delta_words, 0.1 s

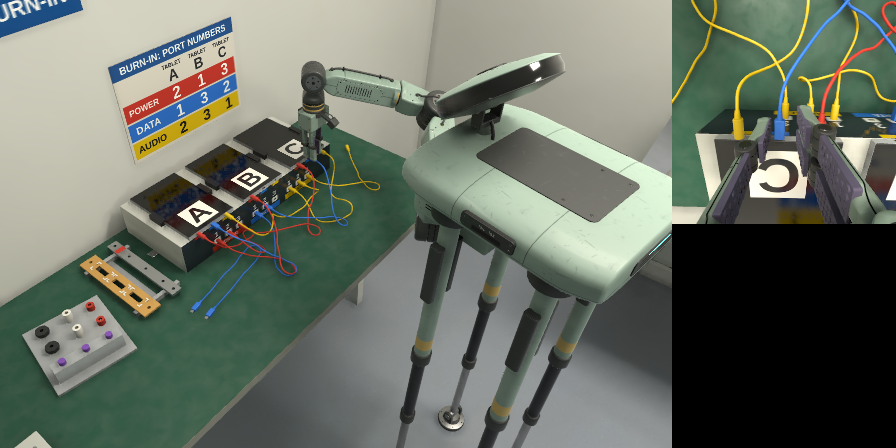R -55 980 1408, -1 100 0, -60 0 -80, 26. Base. Camera 1125, 1 67 74, 100 -1 0

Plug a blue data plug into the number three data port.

R left 19 up 23 near 36 ccw 5 B500500500
